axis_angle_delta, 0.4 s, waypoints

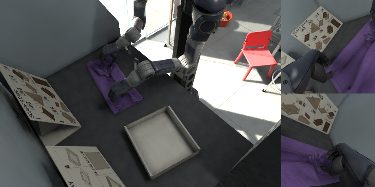R 394 -167 837, 21 -14 -97, 81 -53 25, 24, tips 15 27 124, 21 66 125, 4 66 125, -13 67 122, -27 69 109. L 491 66 836, 15 -8 -99, -85 50 -17, 24, tips 15 -27 124, 21 -67 125, 4 -67 126, -12 -67 122, -27 -69 110. Base. Camera 772 646 1738, -34 -47 -82, -77 64 -4

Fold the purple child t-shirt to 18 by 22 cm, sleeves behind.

right position: -5.1 -5.8 1.1; rotation: 0.09 0.27 0.96 26.5; gripper: 2.4; thumb: 0.0 0.0 0.0; index: 0.0 0.0 0.0; middle: 0.0 0.0 0.0; ring: 0.0 0.0 -0.1; little: 0.0 0.0 0.0
left position: 0.0 0.0 0.0; gripper: 2.4; thumb: 0.0 0.0 0.0; index: -0.1 0.0 0.0; ring: 0.0 0.0 0.0; little: 0.0 0.0 0.0
base: 0.0 0.0 0.0
